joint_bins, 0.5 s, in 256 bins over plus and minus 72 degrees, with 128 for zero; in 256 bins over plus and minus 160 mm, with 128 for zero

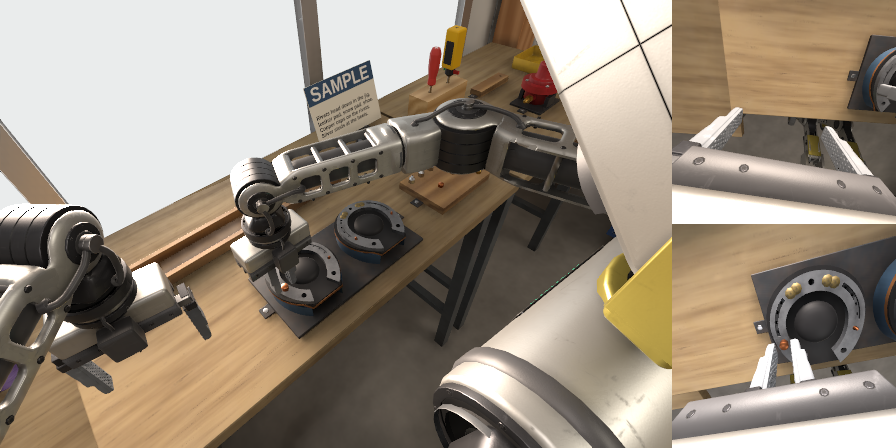R joints 88 -15 -92 60 -90 87 -112, 427 146 78, 0 0 -100, 12 -99 0, 20. L joints 97 78 -85 117 -83 101 -142, 361 343 167, 0 0 -100, -3 -100 0, 110. Torso joints 404. Base. Camera 62 246 582, 60 -35 -72, -56 -83 -6

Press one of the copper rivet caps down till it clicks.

128 128 128 128 128 128 128 0 128 128 128 128 128 128 128 255 128 128 128 128
